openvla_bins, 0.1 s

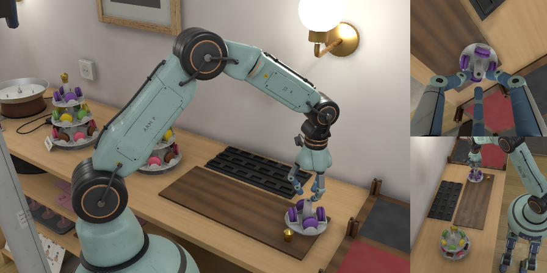R 290 153 1156, 2 88 48, 97 10 -22, 32, tips 0 -24 147, 21 12 147, -21 12 147. Base. Camera 1656, -1 -88 -48

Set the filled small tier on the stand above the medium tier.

128 128 128 128 128 128 57 128 128 128 128 128 128 128 128 128 128 128 128
